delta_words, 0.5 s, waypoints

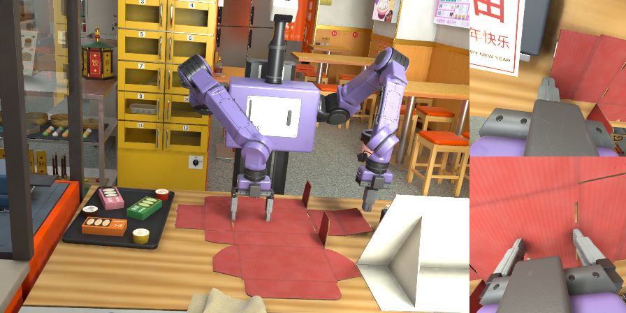R 98 635 1328, 0 100 0, -100 0 -7, 94. L 458 596 1368, -5 100 0, -100 -5 -7, 0. Base. Camera 650, 3 32 95, 100 -8 0

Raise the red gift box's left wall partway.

R down 11 away 1 tipaway 0 L right 10 down 7 near 1 tipleft 1 B500500500
